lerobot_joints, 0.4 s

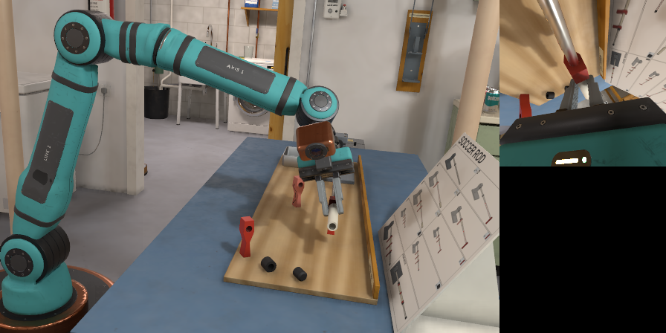R joints -4 12 95 -36 61 110, 837 -63 908, 29 -49 -82, 95 6 30, 18. Camera 880 -1003 1264, -22 93 -29, 97 25 6
{"j1.pos": -3.8, "j2.pos": 12.3, "j3.pos": 94.5, "j4.pos": -35.7, "j5.pos": 60.7, "j6.pos": 109.8, "grip.pos": 17}

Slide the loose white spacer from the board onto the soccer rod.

{"j1.pos": -8.3, "j2.pos": 12.6, "j3.pos": 94.1, "j4.pos": -35.9, "j5.pos": 63.4, "j6.pos": 113.5, "grip.pos": 0}
